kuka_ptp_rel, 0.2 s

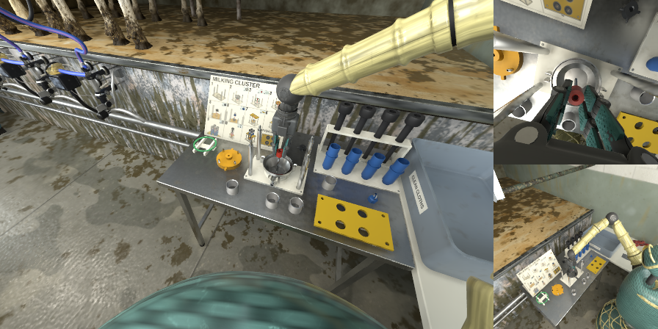R joints 134 22 40 109 -54 -55 72, 691 -69 148, 0 0 -100, -26 -97 0, 24. Torso joints 553. Camera 131 7 623, 70 7 -71, 10 -100 0

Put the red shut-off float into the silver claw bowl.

PTP_REL {A1 -1.47, A2 -0.66, A3 -1.01, A4 0.23, A5 -1.27, A6 2.10, A7 0.74}
GRIP(18.2)
